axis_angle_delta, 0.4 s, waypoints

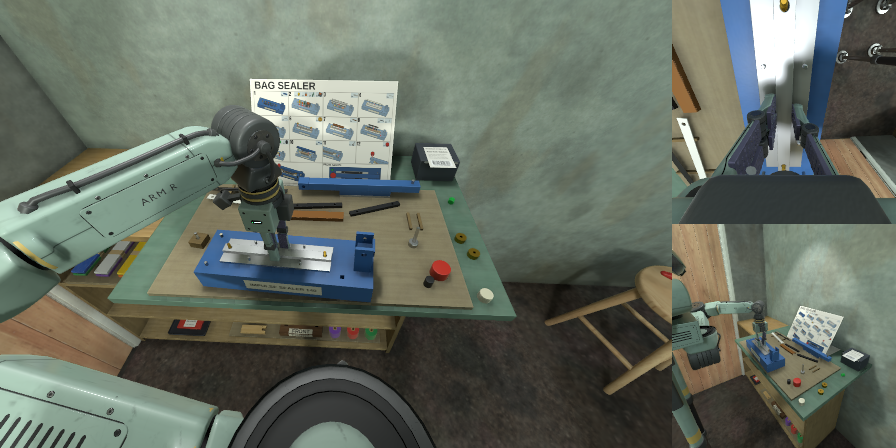R 572 108 97, 0 0 -100, -99 14 0, 19. Base. Camera 236 -3 520, 69 -2 -73, -4 -100 0

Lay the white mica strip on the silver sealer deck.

position: 0.0 0.0 0.3; rotation: 0.41 0.71 -0.58 0.2; gripper: 3.4
base: 0.0 0.0 0.0
